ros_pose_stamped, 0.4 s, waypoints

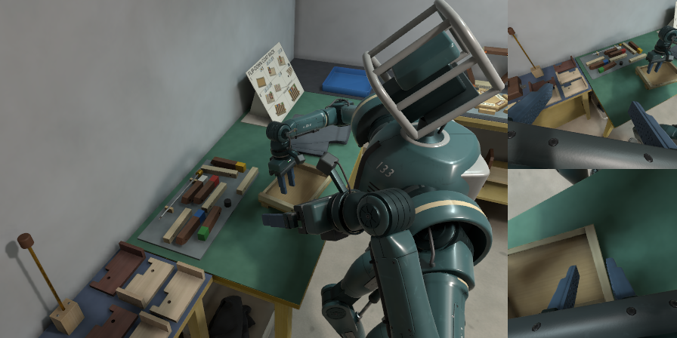R 309 -294 123, -16 13 -98, 57 82 1, 40. L 326 210 484, 56 -61 -57, -81 -55 -21, 110. Base. Camera 371 743 989, 4 -80 -60, -100 -2 -3
right_pose: {position: {x: 0.3094, y: -0.2938, z: 0.1235}, orientation: {x: -0.298, y: -0.949, z: -0.038, w: 0.095}}
right_gripper: {position: 0.0403}
left_pose: {position: {x: 0.3257, y: 0.2103, z: 0.4838}, orientation: {x: 0.758, y: -0.456, z: 0.447, w: 0.130}}
left_gripper: {position: 0.1100}
base: {forward: 0.0000, left: 0.0000, turn_left: 0.000}

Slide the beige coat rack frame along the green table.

right_pose: {position: {x: 0.3101, y: -0.2949, z: 0.1100}, orientation: {x: -0.282, y: -0.955, z: -0.019, w: 0.086}}
left_pose: {position: {x: 0.3256, y: 0.2105, z: 0.4837}, orientation: {x: 0.758, y: -0.457, z: 0.447, w: 0.130}}
base: {forward: 0.0002, left: 0.0000, turn_left: 0.000}
